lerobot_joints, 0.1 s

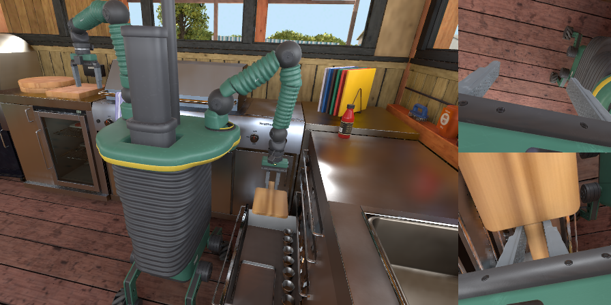R joints 95 46 10 141 56 -10 34, 78 -440 544, -2 1 -100, -6 100 1, 30. L joints 21 -10 -49 111 -7 76 -68, 136 498 930, 0 0 -100, 0 -100 0, 110. Torso joints 536. Base. Camera -933 -470 1154, 89 21 -41, 24 -97 3
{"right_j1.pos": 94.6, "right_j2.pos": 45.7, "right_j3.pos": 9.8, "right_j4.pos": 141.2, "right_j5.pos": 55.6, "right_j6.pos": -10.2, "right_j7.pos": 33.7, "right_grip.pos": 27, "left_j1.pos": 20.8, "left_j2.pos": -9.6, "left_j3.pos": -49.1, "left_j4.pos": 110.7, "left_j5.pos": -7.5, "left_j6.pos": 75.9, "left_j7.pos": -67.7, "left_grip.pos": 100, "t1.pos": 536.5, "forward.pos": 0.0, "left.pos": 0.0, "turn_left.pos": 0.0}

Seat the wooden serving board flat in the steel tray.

{"right_j1.pos": 104.6, "right_j2.pos": 59.3, "right_j3.pos": 16.7, "right_j4.pos": 136.7, "right_j5.pos": 45.5, "right_j6.pos": -21.3, "right_j7.pos": 37.6, "right_grip.pos": 0, "left_j1.pos": 20.8, "left_j2.pos": -9.6, "left_j3.pos": -49.1, "left_j4.pos": 110.7, "left_j5.pos": -7.5, "left_j6.pos": 75.7, "left_j7.pos": -67.6, "left_grip.pos": 100, "t1.pos": 536.5, "forward.pos": -0.1, "left.pos": 0.1, "turn_left.pos": 0.0}
